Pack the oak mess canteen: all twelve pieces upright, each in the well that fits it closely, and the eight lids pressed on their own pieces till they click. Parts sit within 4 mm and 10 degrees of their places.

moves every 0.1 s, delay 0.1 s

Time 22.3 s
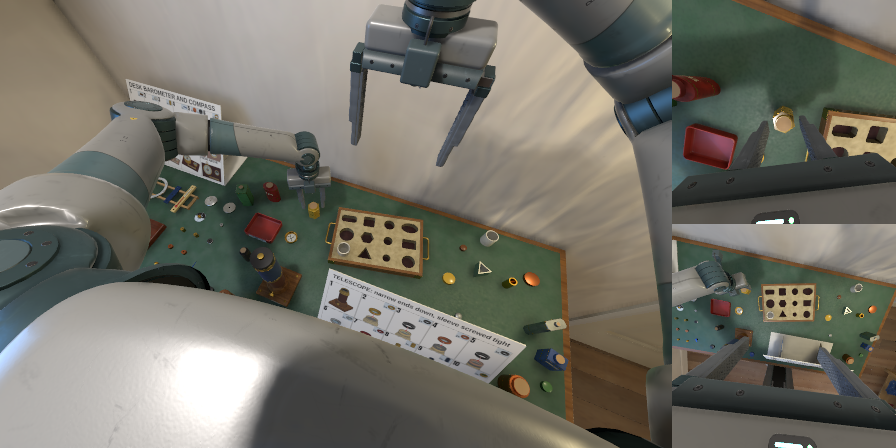C561 R526577329500600499594500467128e602546317 L481692378500600500600500509056e409588351

L500517498
L500510498
L501505499
hold
L501500499
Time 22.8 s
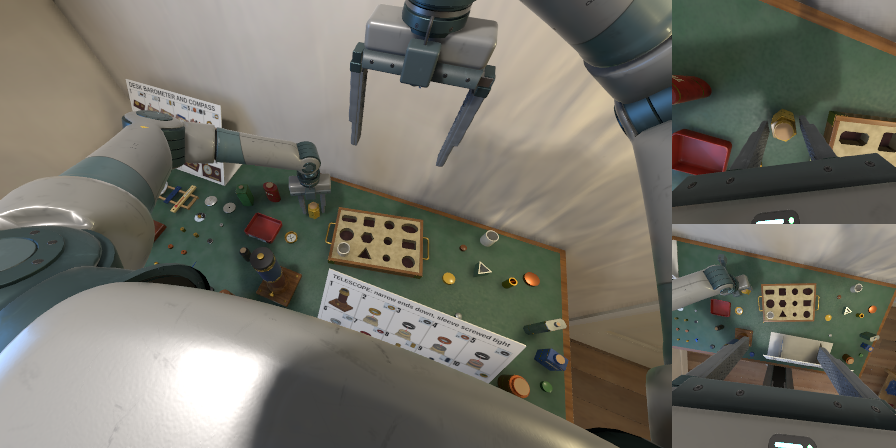C561 R526577329500600499594500467128e602546317 L481699377500600500600500509056e411592350

L501499499500500500460
L500499499500500500460
L500499499500500501460
L500499498500500501490
L500499498500500500490
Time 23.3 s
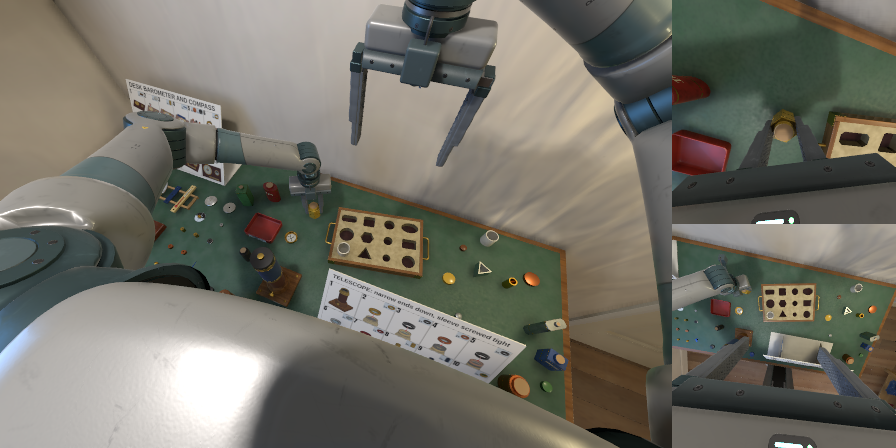C561 R526577329500600499594500467128e602546317 L481699378500600500600500509039e411592350

L501499498500500500490
hold
hold
hold
hold
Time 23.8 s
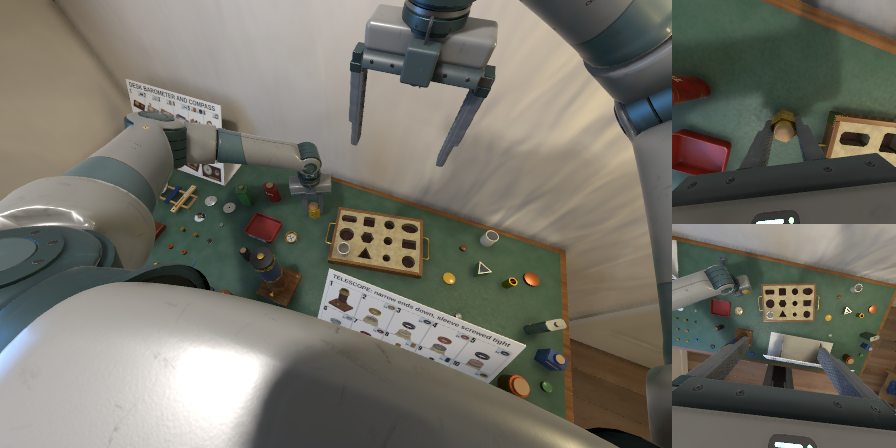C561 R526577329500600499594500467128e602546317 L481699377500600500600500509039e411592350

L500492499
L501484499
L503469498
L507457495500499500500e496480507
L516451489500496500500e501479509
L527453483500494500500e511483511
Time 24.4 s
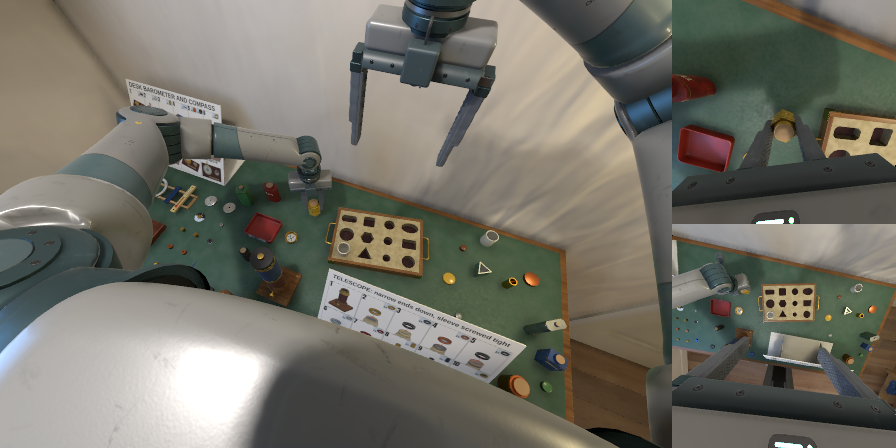C561 R526577329500600499594500467128e602546317 L482692377500600500600500509039e409589351

L540463475500493500500e523491512
L549474470500493500500
L554485467500493500500
L556494466500493500500
L556503465500493500500
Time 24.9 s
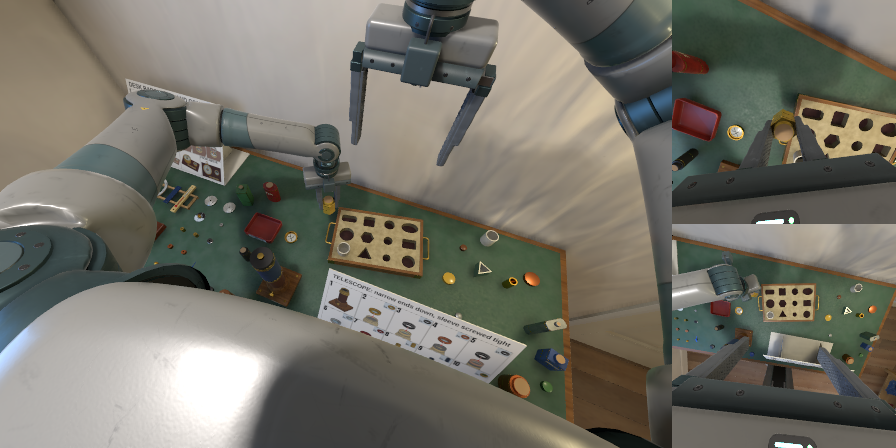C561 R526577329500600499594500467128e602545317 L498677368500600500598500518039e417585356

L556509465500493500500
L554514466500493500500e553522499
L551517469500493500500e551521497
L542520473500493500500e543520494
L532520479500494499500e533519493
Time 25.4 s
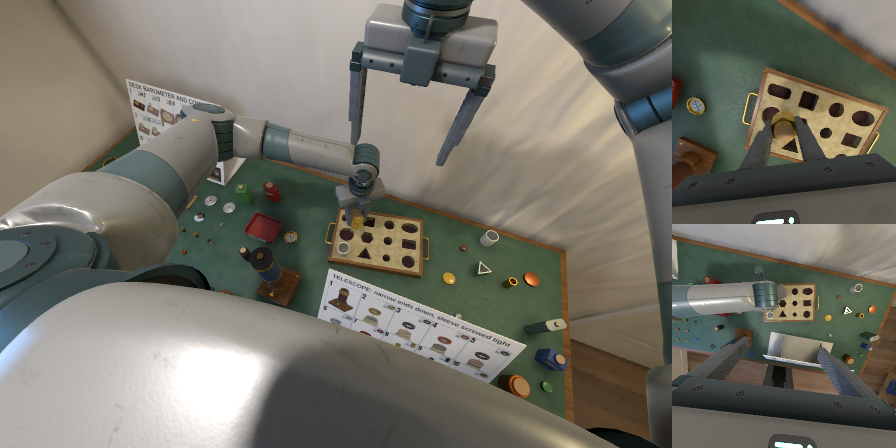C561 R526577329500600499594500467128e601545317 L520681355500600500596500528039e438593356

L519518487
L509515493500498499500
L502510498
L501505499
hold
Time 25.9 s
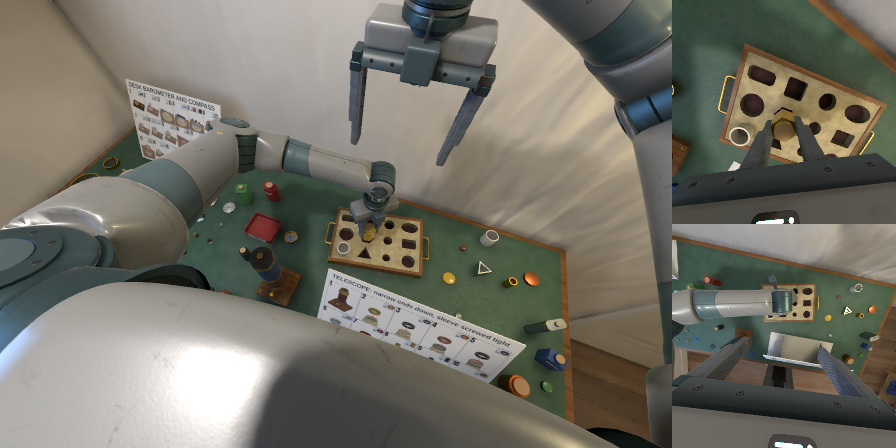C561 R526576329500600499594500467128e601545317 L528689349500600500594500534039e446599354

hold
hold
hold
L500502499
L500504498
L500506498
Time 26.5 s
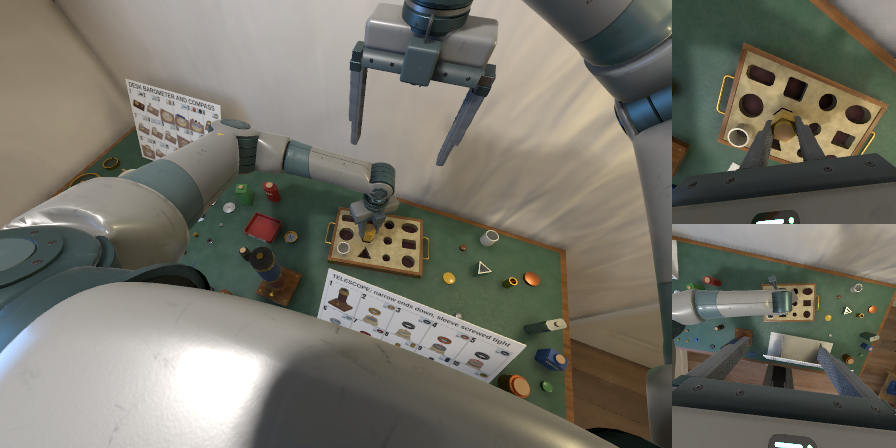C561 R526576329500600499594500467128e601545317 L529690350500600500594500534039e446600354

L500506498
L500506499
L500506499
L500506499
L501506499
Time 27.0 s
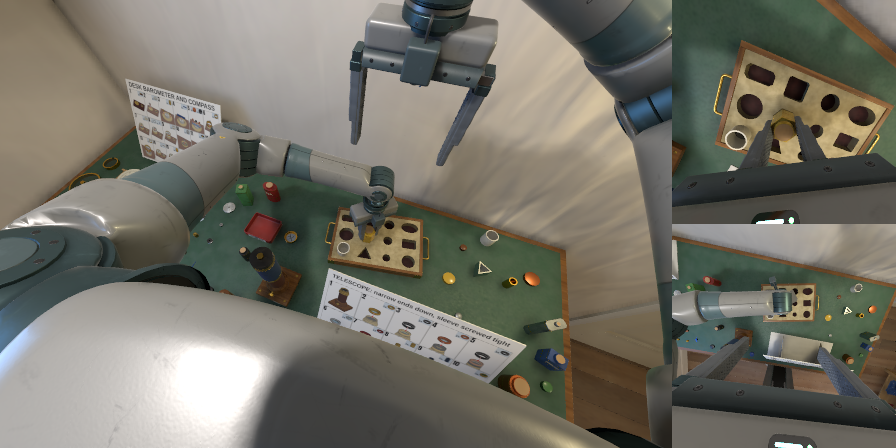C561 R526576329500600499594500467128e601545317 L529693349500600499594500534039e447601353

hold
hold
hold
hold
L500503499
L500507499500500500510
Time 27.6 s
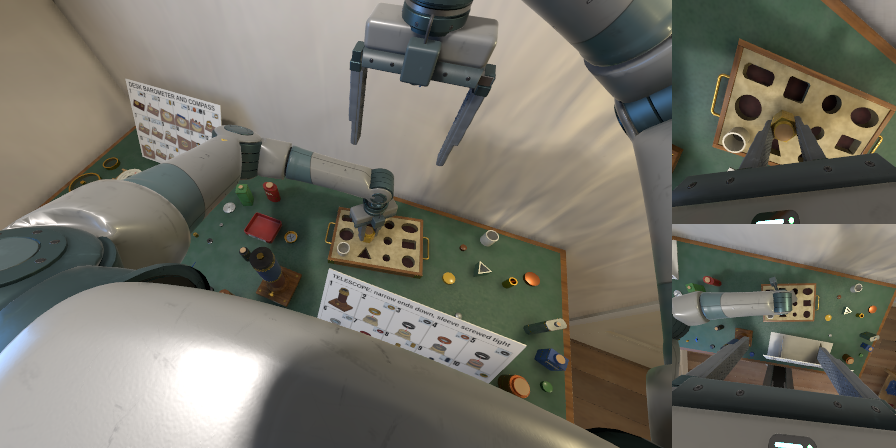C561 R526576329500600499594500467128e601545317 L529694349500600500594500534039e447602353

L500507499500500500508
hold
hold
hold
hold
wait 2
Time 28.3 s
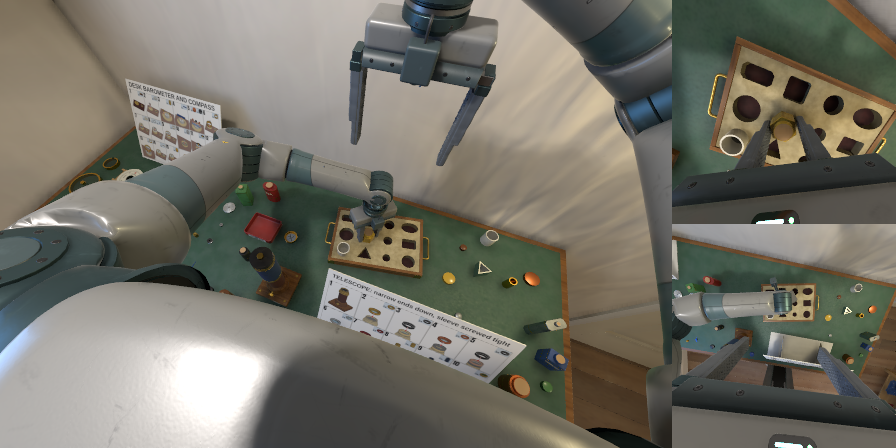C561 R526576329500600499594500467128e601545317 L529696349500600500594500534047e448603352

L499499499
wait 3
L500492499
L500483499
L500470499e499484508
L498464499e497480510
